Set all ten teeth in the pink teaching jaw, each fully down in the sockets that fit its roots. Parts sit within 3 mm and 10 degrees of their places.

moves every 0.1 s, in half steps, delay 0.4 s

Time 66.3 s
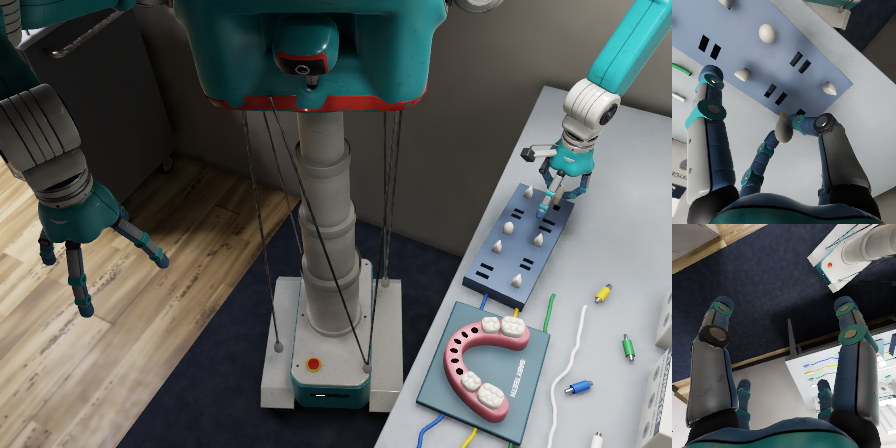C550 R421645362500600500600500494126t500427623i572500623m500572623r428500623e384593423 L601715447500600500426500567014t500514623i580500620m500486622r415500617e631605478

L437500419498522500500e484568436
L439502418500522500500e476566430
L438502416500522500500
L437502419500522500500
L437500419498522500500
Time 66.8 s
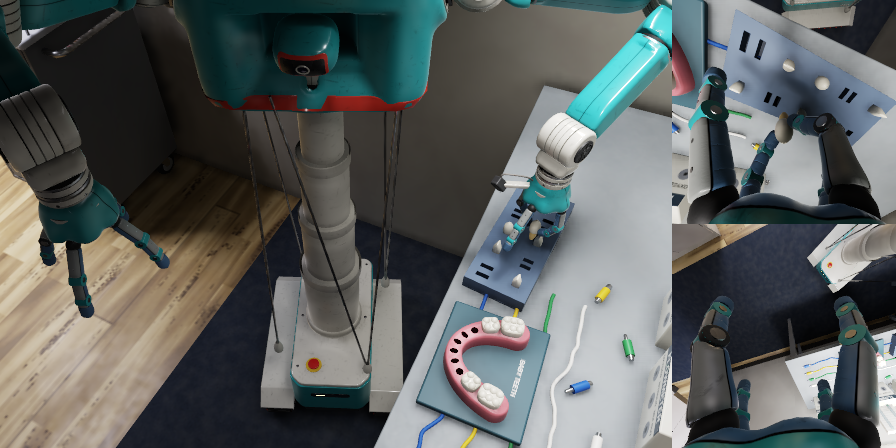C550 R421645362500600500600500494126t500427623i572500623m500572623r428500623e384593423 L584715424500600500442500581014t500514623i579500621m500486622r415500617e631626465

L437500419498522500500
L439500420500520500500
L440502422500520500500
L451512436498518500500
L464524453498512500500
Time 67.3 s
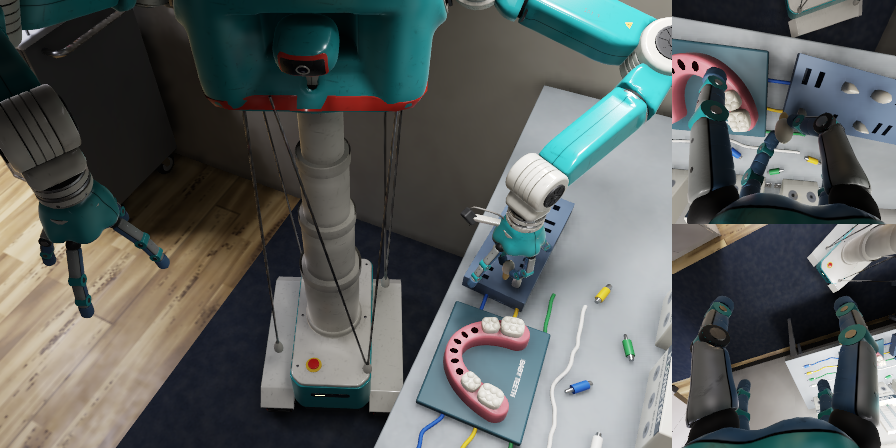C550 R421645362500600500600500494126t500427623i572500623m500572623r428500623e384593423 L567715401499600500460500592014t500514623i579500621m500486622r415500617e620641445

L479530474498506500500
L489528490
L498524499
L500518500
hold
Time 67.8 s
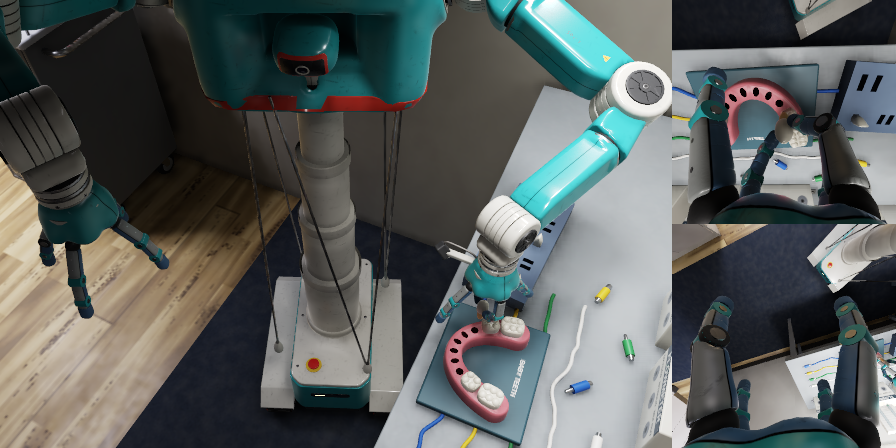C550 R421645362500600500600500494126t500427623i572500623m500572623r428500623e384593423 L555719386499600500472500596014t500514623i579500621m500486622r415500617e607648432

hold
hold
L500502502
hold
hold
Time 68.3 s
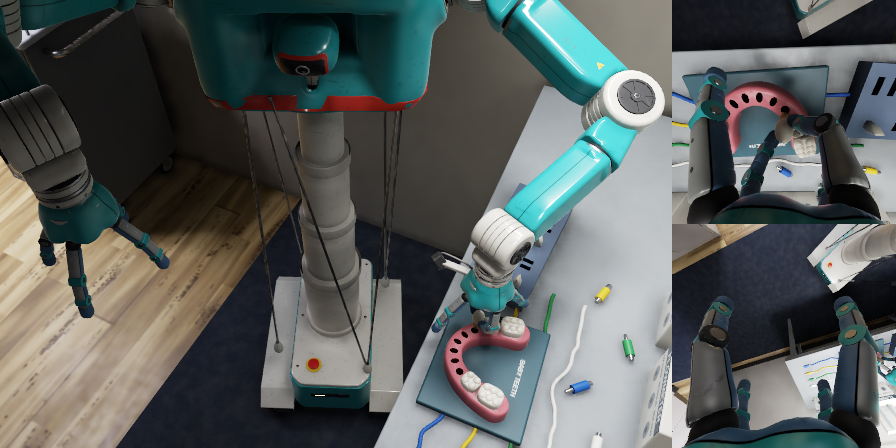C550 R421645362500600501600500494126t500427623i572500623m500572623r428500623e384593423 L555723385499600500472500596014t500514623i579500621m500486622r415500617e606650432

hold
L499502504501500498500
L499508504
L499512502
L499512502
L500512502
L500512502
L500512502
L500512502
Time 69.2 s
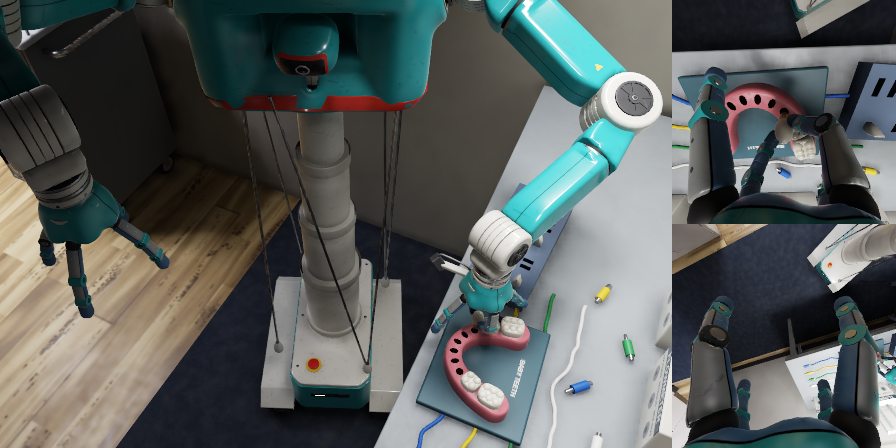C550 R421645362500600501600500494126t500427623i572500623m500572623r428500623e384593423 L554725385500600501473500596014t500514623i579500621m500486622r415500617e605651432

L500512502
L499512502
L499512502
L500512502
L500512502
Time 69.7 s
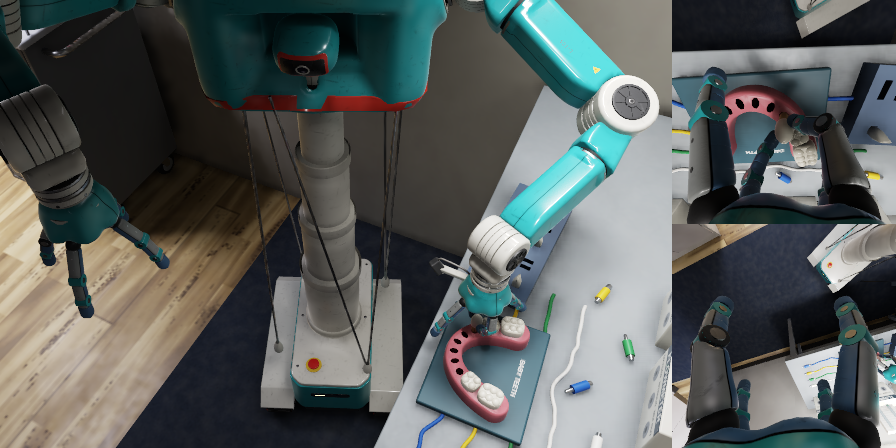C550 R421645362500600501600500494126t500427623i572500623m500572623r428500623e384593423 L555728385500600500473500596014t500514623i579500621m500486622r415500617e604652432

L500512502
L499514502
L499514502
L499510502
hold
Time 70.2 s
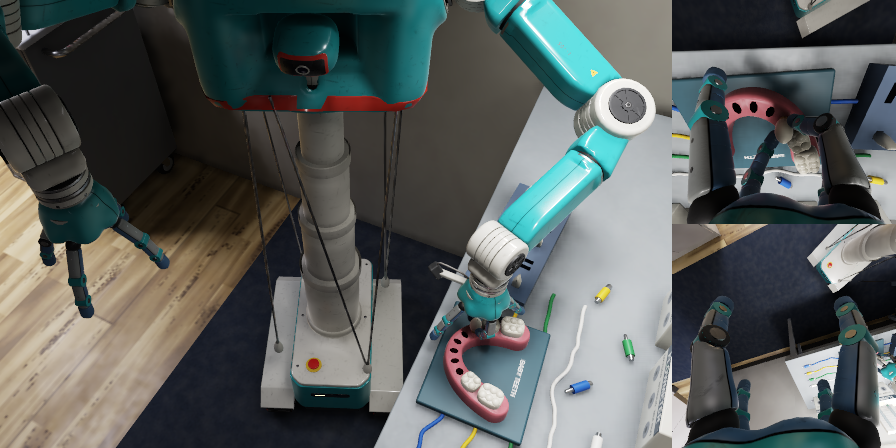C550 R421645362500600501600500494126t500427623i572500623m500572623r428500623e384593423 L555731385500600500473500596014t500514623i579500621m500486622r415500617e603654432

hold
hold
L500502502
hold
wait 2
L500502502
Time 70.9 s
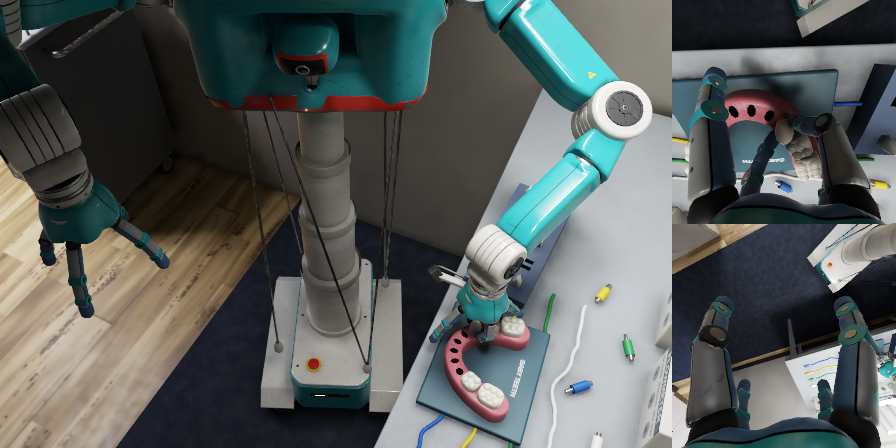C550 R421645362500600501600500494126t500427623i572500623m500572623r428500623e384593423 L555732385500600500472500596014t500514623i579500621m500486622r415500617e603654432

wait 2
Lt500489494m500515493r501500500
Lt500492496m500510495
Lt500498499m500503499r499500500
Lt500501500m500499500
Lt500503500m500498500
Lt500504500m500497500
Lt500503500r501500501
hold
Lt500501500i508500495m500498500r495500496
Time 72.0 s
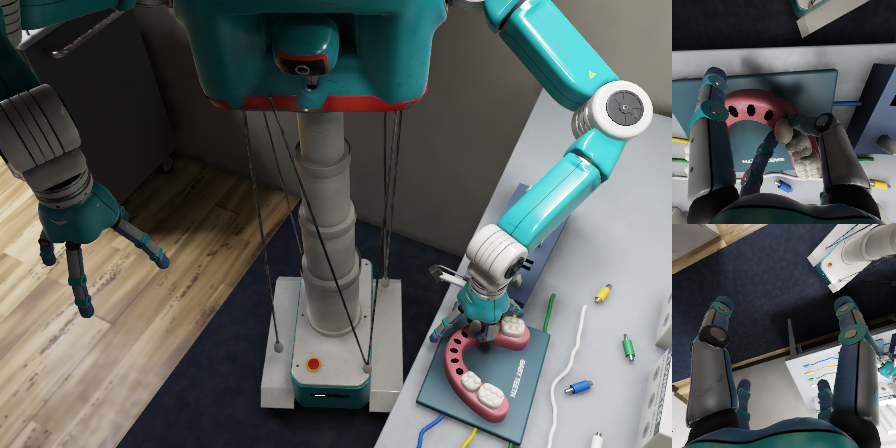C550 R421645362500600500600500494126t500427623i572500623m500572623r428500623e384593423 L555732385500600500473500596018t500516623i579500621m500484623r414500617e603654432

L500498500t500505500i510500494m500494500r494500495
L499486502t500506500i511500493m500493500r492500494
L499474506i509500493
L506464515500494500500i508500493
L514462532500488500500
L524472554500480500500i505500496r497500497
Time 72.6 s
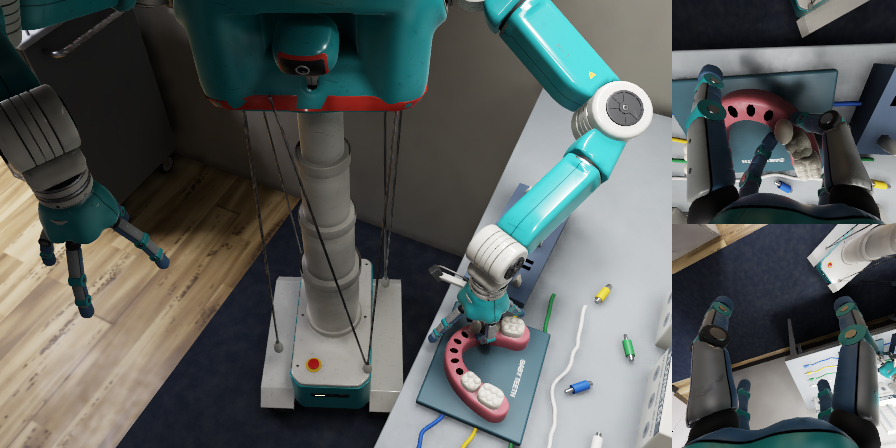C550 R421645362500600501600500494126t500427623i572500623m500572623r428500623e384593423 L555732385500600501473500596028t500521623i586500617m500480623r413500616e603654432

L533486574500474500500r497500497
L539496585500470500500
L541500591500468500500
L541502591500468500500
L541502591500466500500
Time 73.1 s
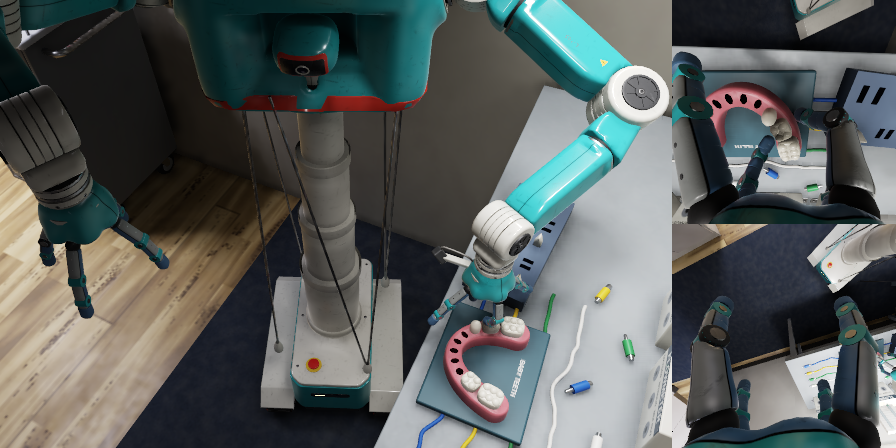C550 R421645362500600501600500494126t500427623i572500623m500572623r428500623e384593423 L558723394500600500462500592036t500524623i596500609m500475623r406500611e613648439

L541502593500466502500
L541502593500468502500
L540504589500468500500
L538506586500470500500
L532508572500476500500
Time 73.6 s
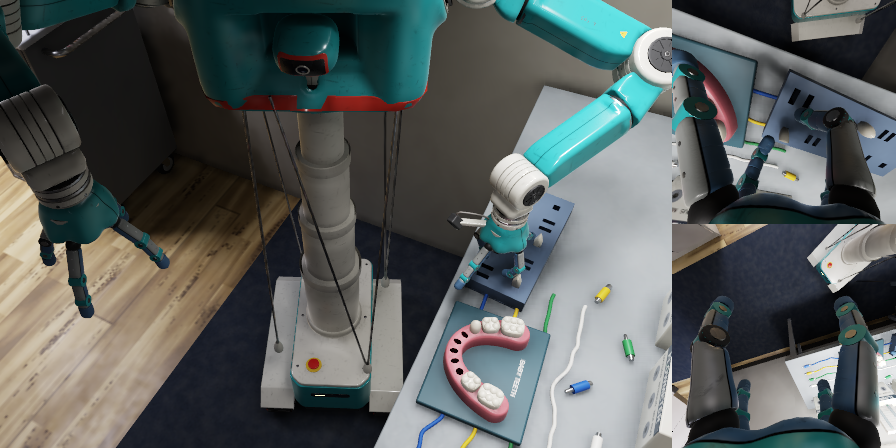C550 R421645362500600501600500494126t500427623i572500623m500572623r428500623e384593423 L569723418500600500436500577036t500524623i596500608m500475623r407500611e626641457

L525510558502482500500
L516514539502490500500
L510516524
L505516511
L503514505
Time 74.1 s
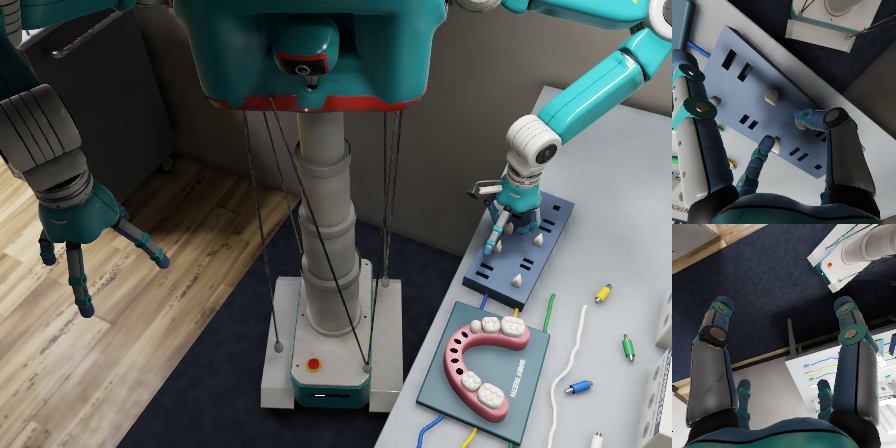C550 R421645362500600501600500494126t500427623i572500623m500572623r428500623e384593423 L579724440500600500418500557036t500524623i596500608m500475623r407500611e631631471

L500510502
L500504500
hold
hold
hold
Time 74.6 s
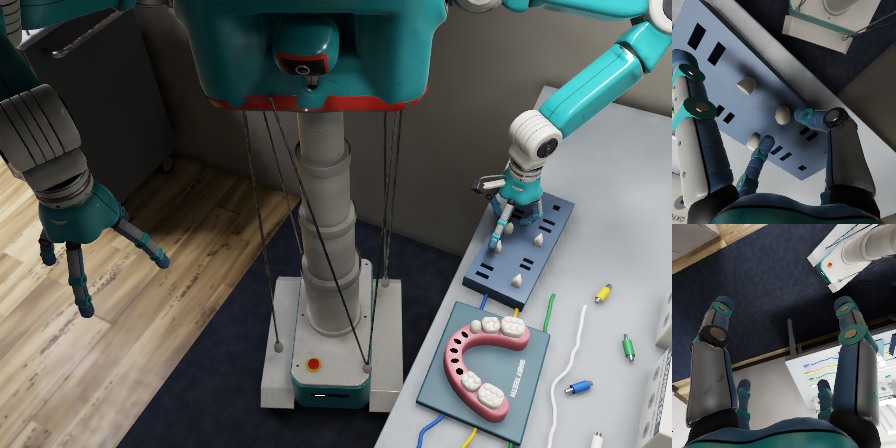C550 R421645362500600501600500494126t500427623i572500623m500572623r428500623e384593423 L581727445500600501416500555036t500524623i596500608m500475623r407500611e632632473

L500510500498500500500t500497500m500503500
L502520500t500497499m500505498r498500498
L502528500t500498500m500502500r497500497
L500530502t500493501m500508501
L500526502t500498500m500500501
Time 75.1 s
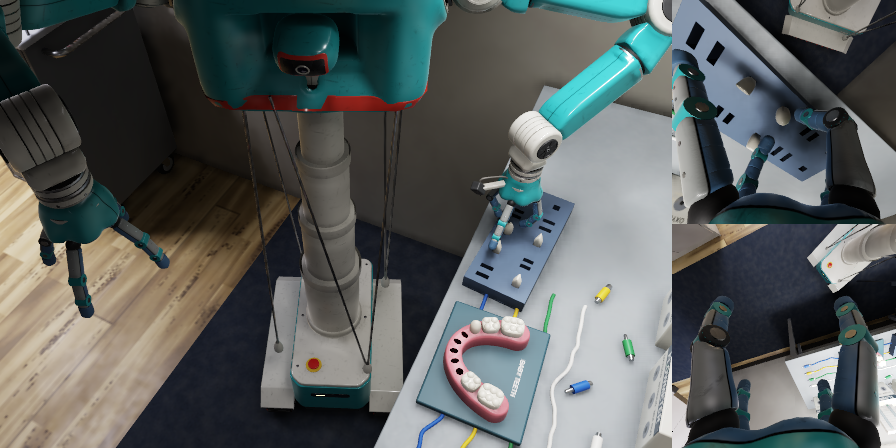C550 R421645362500600500600500494126t500427623i572500623m500572623r428500623e384593423 L581728445500600500416500555035t500524623i596500608m500476623r407500611e632632473

L499518502t500495498i499500501m500507497r498500498
L500510502t500495500i500500499m500506500r497500497
Lt500497501m500504501
Lt500498501r496500496
Lt500499499i501500499m500502498
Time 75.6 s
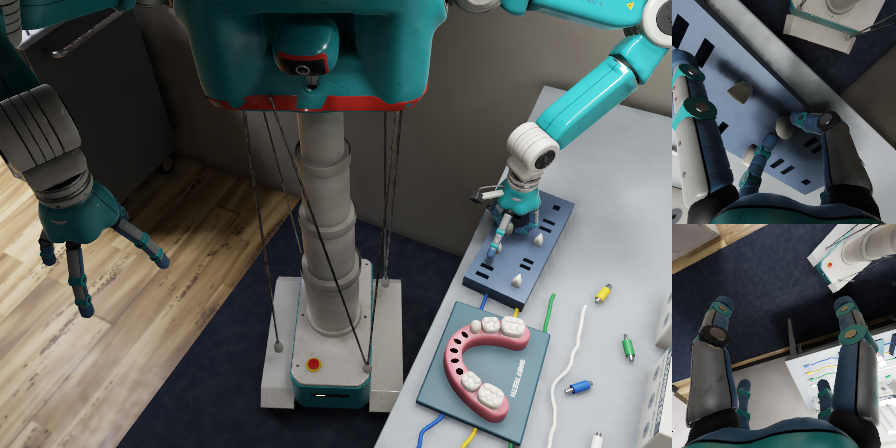C550 R421645362500600500600500494126t500427623i572500623m500572623r428500623e384593423 L581734444500600500416500555024t500518622i596500609m500481623r407500612e631638474

L499500502t500495497i501500499m500509495r498500498
L499486502t500491495i498500501m500514492r501500500
L500468500500498500500i496500503m500512494r503500503
L499446496500492500500t500491496i495500504m500512494r504500503
L496432491500486500500i497500502r503500502
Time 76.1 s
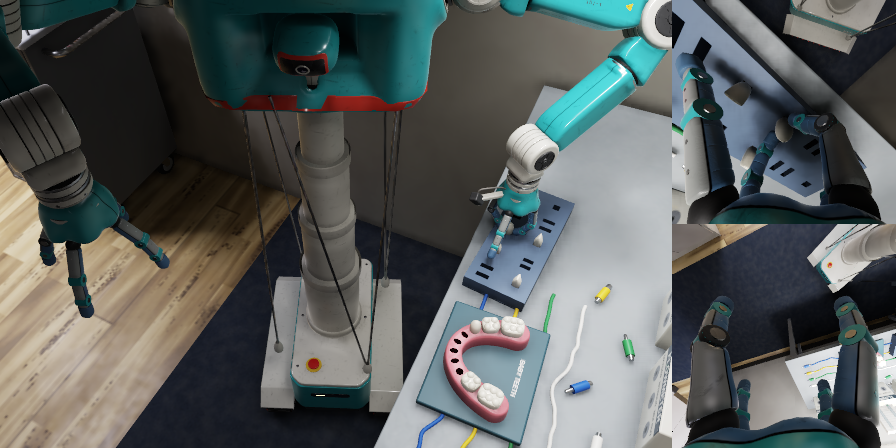C550 R421645362500600500600500494126t500427623i572500623m500572623r428500623e384593423 L581734445500600500416500555017t500515623i593500611m500485622r408500612e631638474

L487436470500482500500i498500501r503500502
L477450448500476500500t500495498i498500501m500507497r504500502
L465470426500472500500t500496498i497500502m500505498r504500502
L458490412500468500500t500497498i497500502
L454498404500468500500r503500502
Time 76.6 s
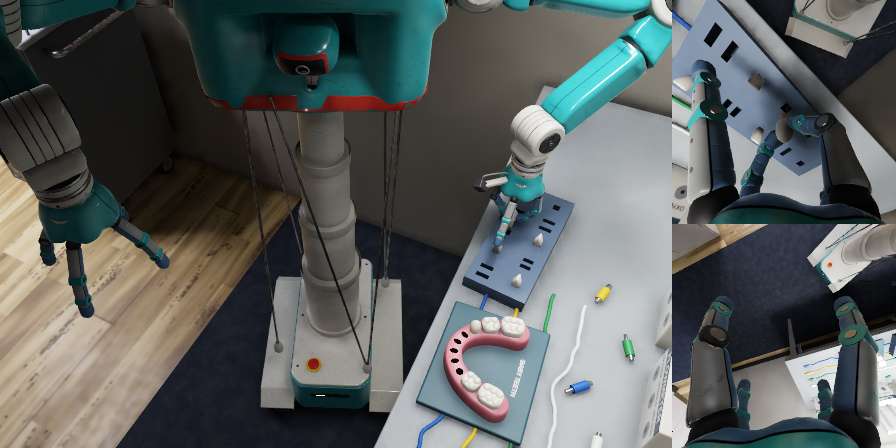C550 R421645362500600500600500494126t500427623i572500623m500572623r428500623e384593423 L580720441500600500412500547014t500514622i586500617m500486622r414500616e632628472

L456500404500468500500i500500499r503500501
L456500404500466500500
L454502404500466500500t500496499i500500499r501500500
L454502404498468500500i498500501
L454500404498468500500
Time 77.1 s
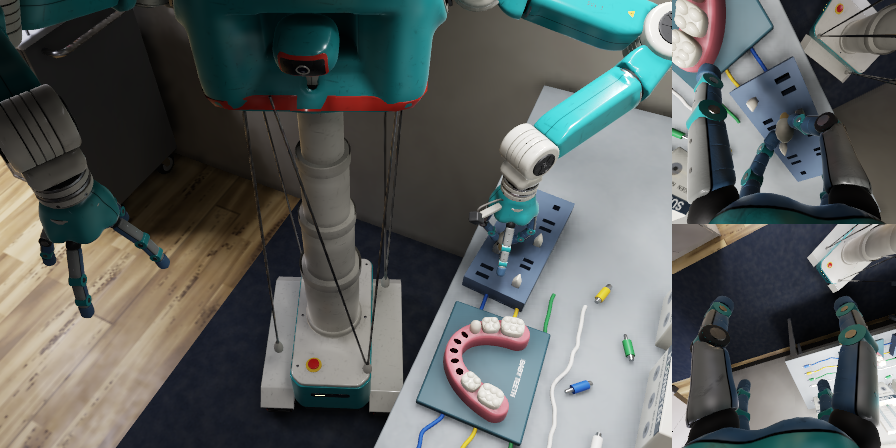C550 R421645362500600500600500494126t500427623i572500623m500572623r428500623e384593423 L569716418500600500402500519016t500515622i582500619m500486622r419500619e625642457

L454500404500468498500
L454500404500468498500
L456500406498468500500t500495497m500507497
L457502410498468500500t500493497i498500501m500509496r501500501
L462512423498472500500t500492496i497500502m500510495r503500502
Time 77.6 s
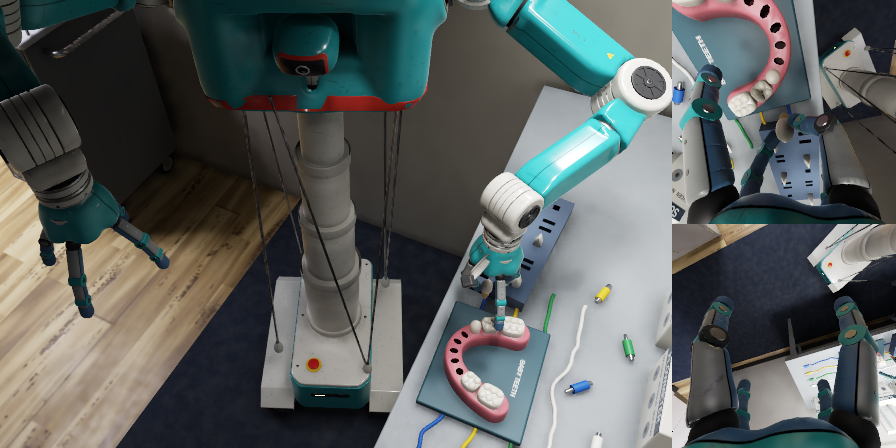C550 R421645362500600500600500494126t500427623i572500623m500572623r428500623e384593423 L557716391500600501401500488016t500515623i581500619m500486622r420500619e609653438

L471522439498480500500t500492496i496500502m500512494
L483528463498490499500t500491495m500514493r503500502
L492530485t500490495i497500501m500515492r502500501
L499526496t500492496m500513494r502500501
L500518502500500500500t500495498m500507497r501500500
